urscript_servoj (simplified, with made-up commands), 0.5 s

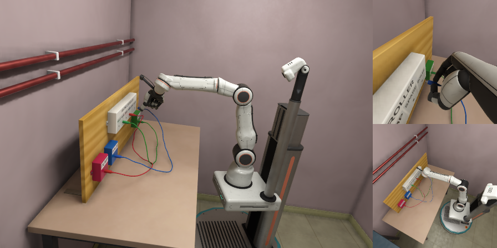R joints 11 7 87 -65 78 93, 651 -256 241, 48 -12 -87, -25 -97 -1, 0, tips 25 51 155, 26 79 157, 9 64 89, -15 61 79, -31 60 72. Torso joints 310. Base. Camera 655 1225 757, -18 -91 -37, -98 15 12
servoj([0.1896, 0.1142, 1.5225, -1.1287, 1.3652, 1.6179])
rq_move(255)
set_thumb([0.025, 0.051, 0.155])
set_index([0.026, 0.079, 0.157])
set_middle([0.009, 0.064, 0.089])
set_ring([-0.015, 0.061, 0.079])
set_little([-0.031, 0.060, 0.072])
set_torso([0.310])
set_base([0.000, 0.000, 0.0000])

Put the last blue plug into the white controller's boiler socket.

servoj([0.1891, 0.1816, 1.4286, -1.1350, 1.4264, 1.5495])
set_thumb([0.026, 0.056, 0.153])
set_index([0.027, 0.074, 0.155])
set_middle([0.009, 0.063, 0.089])
set_ring([-0.015, 0.062, 0.079])
set_little([-0.030, 0.059, 0.073])
set_base([0.000, 0.000, -0.0002])
